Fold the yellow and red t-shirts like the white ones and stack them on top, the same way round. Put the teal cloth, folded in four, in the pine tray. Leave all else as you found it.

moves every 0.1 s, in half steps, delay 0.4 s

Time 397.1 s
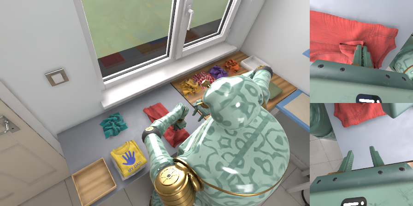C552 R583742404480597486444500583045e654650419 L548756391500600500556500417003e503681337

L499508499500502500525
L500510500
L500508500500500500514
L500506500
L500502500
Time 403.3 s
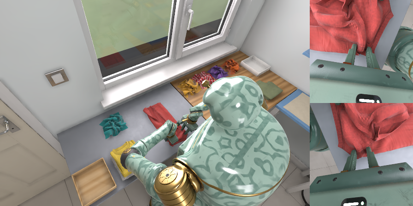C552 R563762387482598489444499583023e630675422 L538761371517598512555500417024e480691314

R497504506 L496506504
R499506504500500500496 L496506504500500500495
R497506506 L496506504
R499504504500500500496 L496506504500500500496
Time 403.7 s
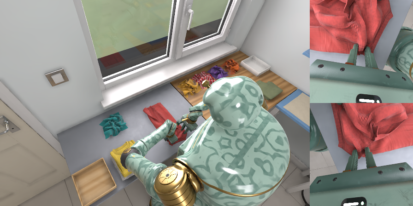C552 R562762388482598489444499583016e630675422 L538761372517598512555500417017e480691314

R497504506 L496506504
R497504506501500499495 L496506504500500500495
R497506506501500499495 L495506506500500503495
R496506504
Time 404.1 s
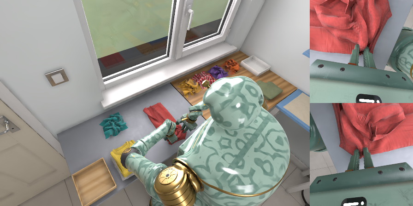C552 R562762389482598489444499583010e630675422 L538761373517598512555500417011e480691314

R499504504 L496506502500500500500
hold
L497506500500500500490
hold
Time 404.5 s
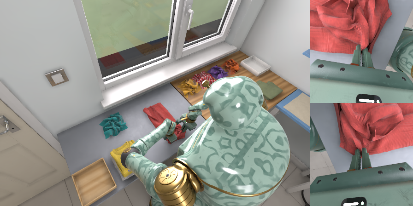C552 R562762389482598489444499583006e629675422 L537761374517598512555500416006e480690315

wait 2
R497504500 L494506500500498500500 B500500498
R492504500 L491506498 B500499495
R487504499500496500500 L487506494499496501500 B500499492
R483504498500494500500 L483506492500494503500 B500499488
R479504497500494500500 L480506490501492501500 B500498485
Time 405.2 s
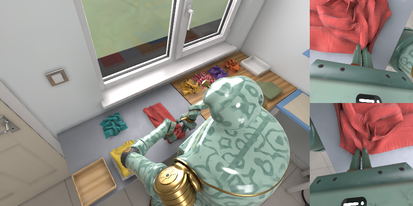C552 R561762390482598489444499583006e629675422 L537761374517598512555500416005e480690315

R476504494500494500500 L477506487500492500500 B500497482
R473504494500492500500 L475506486499492501500 B500497480
R470504494500490500500 L474506484499492501500 B500497479
R469504493499490499500 L471506484500492500500 B500497478
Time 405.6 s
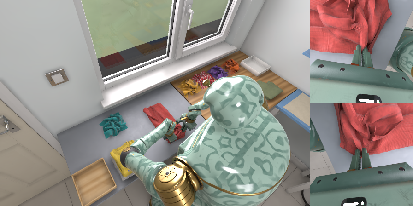C552 R561762390482598489444499583006e630675421 L537761374517598512555500417005e479691315

R469504493500492500500 L471506484500490500500 B500497477
R470504492500492500500 L471506484499490501500 B500497477
R471504493500492500500 L474506484499492501500 B500497479
R474504493500492500500 L477506487500492500500 B500497480
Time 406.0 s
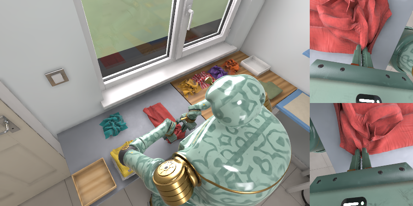C552 R561762390482598489444499583006e632677419 L537761374517598512555501417005e477691318

R478504494500492500500 L478504488500492500500 B500498483
R481504497e476500505 L483504490500494500500 B500498486
R487504496499496499500 L485506492500496500500 B500499489
R491504498 L491506495 B500499492
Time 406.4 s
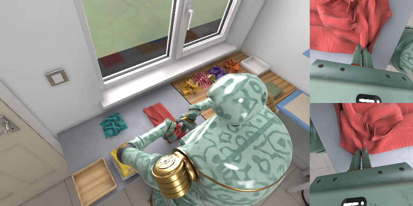C552 R561762390482598489445499583006e633679417 L537761374517598511555500417005e475691320

L494504497
R500504500
hold
hold
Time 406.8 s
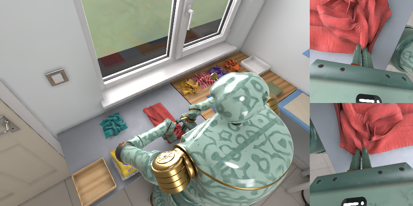C552 R561762390482598489445500583006e634680416 L537761374517598512555500417005e473691321

R500490500 L500490500
R499478501 L499478501500498500500
R497470503 L497470503
R496466504500498500500 L496466504
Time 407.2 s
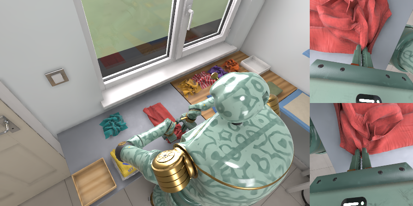C552 R561762390482598488445500583006e634680415 L537761374517598512555500416005e473691322

R496462507 L496462507
R493460510 L492460512499500499500
R491456516499500499500 L489458515
R485454519 L485454522
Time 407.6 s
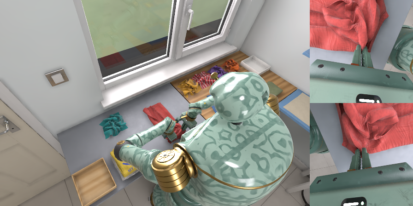C552 R561758390482598488445500583006e635678416 L536757374517598512556500417005e472689322

R481456526497500497500 L481456526497500500500
R477456531 L479456532
R475460537499498499500e478470518 L475460537496502499500
R471462541499498499500 L471462541
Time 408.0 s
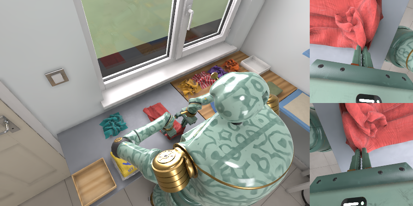C552 R559749393483598488444500583006e635674419 L534748377518598511556499417005e469685324

R467466545497498497500 L468468547499500499500
R466472550497500497500 L464472551499500499500
R463478553496500499500 L462478554497500497500
R460484556 L462484557
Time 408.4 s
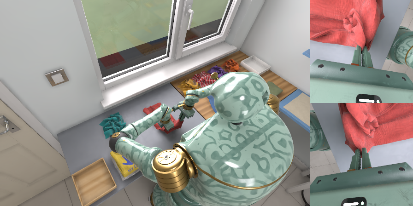C552 R554740400484598487444502583006e631669422 L529739384519598509555497416005e467680328

R460494556499498499500 L462494557499500499500
R460500556499498499500 L460500556499500499500
R462508554497500497500 L462508554499500499500
R463514553 L464514551499500499500
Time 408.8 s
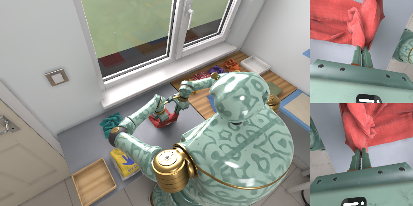C552 R546735411485598484444505583006e625665424 L522734395520598507555495416005e467674332

R466520550499500499500 L467520548499502499500
R469526543 L470526545499502499500
R474530538499500499500 L472530540
R476536532 L476534535
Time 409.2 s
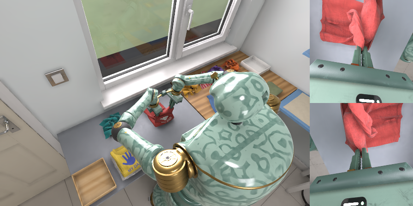C552 R537736423487598482443508582006e615664425 L513735406522597505554493416005e470672337

R480536528500500500500 L480536528500500500500
R484538523500500500500 L484536523
R488538516 L490534517
R491536510500500500500 L491534513499500501500
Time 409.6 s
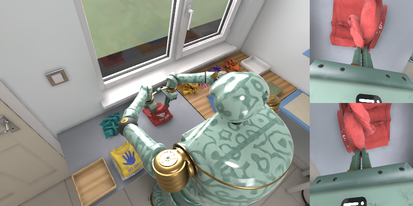C552 R531742432488597480443510582006e605666423 L507740415523597504553491416005e476671344

R493532507 L492532509
R495530506500500500500 L496530507
R497528503 L499526504
R500522500 L499520501
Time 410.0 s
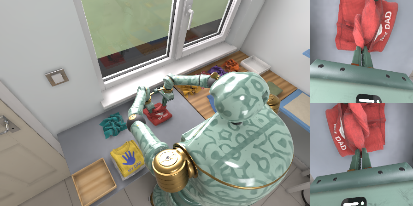C552 R528750436488597480443510582006e595669419 L503748420523597503553490416005e485672349

L500512500
R500504500
R500500500
hold
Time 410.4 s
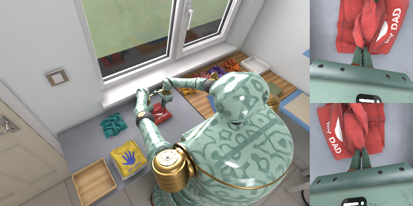C552 R527756437489597480443510582006e590672415 L503754421523597503553489416005e496672353

L500500500500500500510
R501498501 L499500501501500501503
R500498503501500501510 L499500504
R496500504503500503509 L496500504504498501500
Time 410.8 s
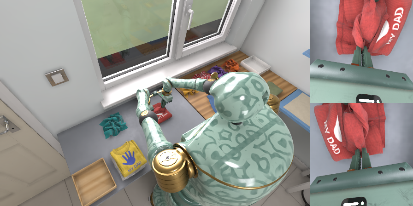C552 R527757437488597480443510582006e589673414 L503755421523597503553490416005e500672354

R495500506506502503513 L496500507506498503520
R495500509509502505500 L490500508509498505500
R494498513512502508513 L492498512512498508519
R494494516516504509500 L491496513515496511500
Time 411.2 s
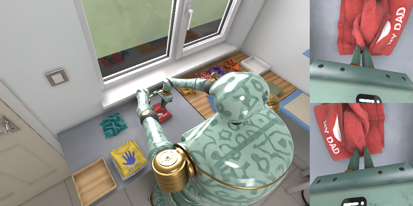C552 R526756438488597481443509582016e589673414 L502756422522597504554491416007e501671355

R491490516517506510500 L492492515517496510500
R493480510513504509500 L495482509515496508500
R496468502510502507500 L502470504512498505500
R499458499509502505500 L503460503509498505500
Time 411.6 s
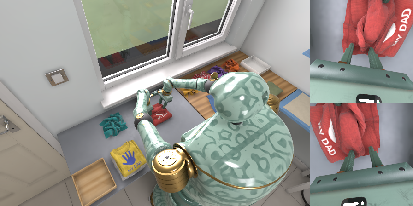C552 R525756440483598487444501583040e591673415 L500755424517598511555499417040e494674352

R500458497507502504494 L504460498507498504494
R502464491504502504500 L507466493
R506472484503500503492 L511474485503500503489
R516478474503500503500 L517480475503500503500
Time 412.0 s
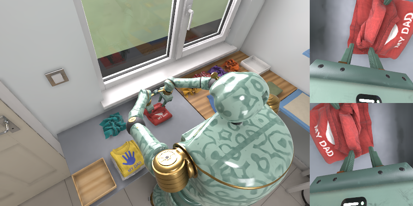C552 R524752442477597497446490584040e598672418 L500751426511597521557511419040e485675347

R522482466504502501495 L522482466503500503495
R526486462 L525486461
R525490463501500501497 L524490462501500501497
R521494468 L520494466
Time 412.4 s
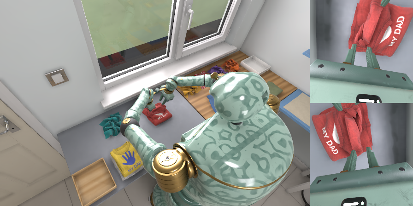C552 R524745440475597501447486584028e604669421 L501744424509597524557515419028e478673344

R516496474 L517496472
R509498484500500500500 L509498484
L505500494
hold
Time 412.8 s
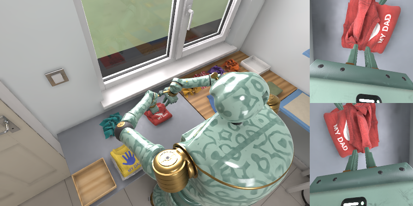C552 R530742432473596503448483584020e612668423 L506742417507596526557517420020e472673339

hold
R505506491500500500496 L508506491501500499496
R512514484500500500489 L516514485501500499490
R516524477 L522524479
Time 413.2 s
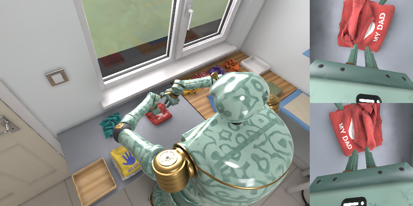C552 R531742429473596503448483584020e615668423 L508741414507596526557517420020e471674337

R516530477 L523528480
R510538483 L516534485
R505540491e495516493 L508540491
R501542496 L503542497
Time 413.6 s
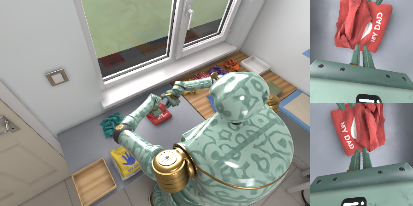C552 R533744427473596503448483584008e616669423 L510743412508596526558517420009e471675336

R501540499500500500503 L501540499500500500503
R501534499500500500503 L500532500501498501503
R500524500500500500505 L499524499501498501504
R497512503 L497512503500500500500
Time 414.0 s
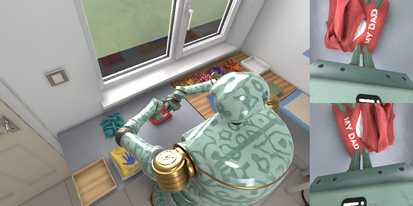C552 R535752424474596503448484584008e617673421 L513751410508596526558517420009e473679335

R495502509500500500517 L495504509500500500512
R494498513 L492498512500500500500
R492496512501500501511 L492496512500500500512
R493496510 L492496512
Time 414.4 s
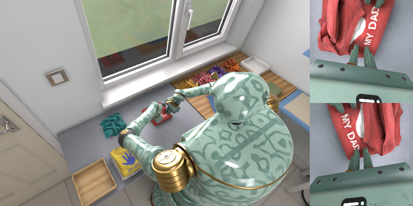C552 R535759424474596502448484584016e615676419 L513758410507596526558517420016e476683334

R493496510500500500512 L493496510500500500512
R493496510 L493496510
R493496510500500500512 L493496510500500500511
R495496512 L491496510
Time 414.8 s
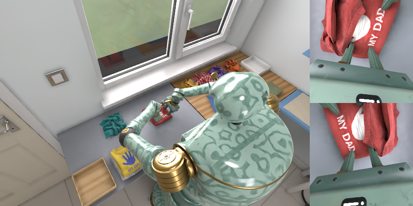C552 R533758427473596503448483584039e614676419 L512757412508596526558517420040e477683335

R494498513500500500512 L492496512500500500512
R492498512 L492498512
R492496512500500500511 L492498512500500500512
R493496510 L492496512
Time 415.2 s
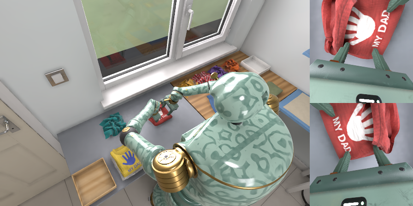C552 R532758429473596503448483584063e612676419 L510757414508596526558517420063e478682337

R493496510500500500512 L493496510501500501512
R493496510 L493496510
R495496512500500500512 L492498509500500500512
R493498510 L491496510
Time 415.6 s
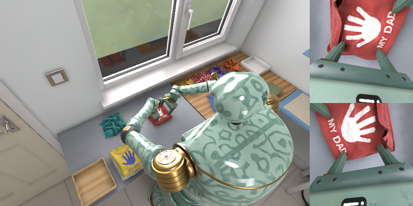C552 R530757432473596502448484584086e610676419 L508756417508596526558517420087e479681338

R493498510 L492496509
L496498507
hold
hold
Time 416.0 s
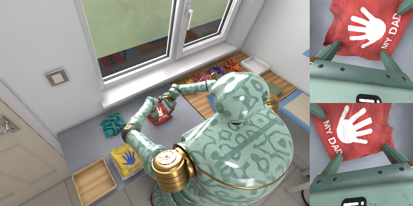C552 R529757434474596502448484584110e609675419 L507756419508596526558517420110e480680339

L501498499
hold
hold
hold
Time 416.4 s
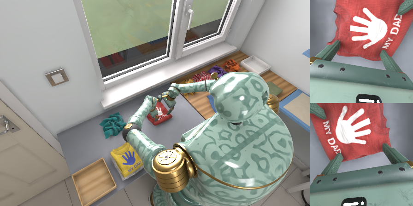C552 R528757435474596502448484584110e607675419 L506756420508596526558517420110e480680340

R501500501
hold
hold
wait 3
R501488499 L500488497500500500497
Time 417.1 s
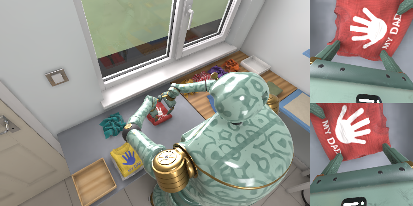C552 R528757435474596502448484584110e607675419 L506756420508596526558517420110e480680340

R501476496503500500496 L500478497500500500494
R503468494 L501470496
R502468491500502500491 L505468491500500500493
R506474487501502499500 L509474487499500501500
R509482478503500497488 L513484482499500504488
R511490470503500497500 L519492474499500504500
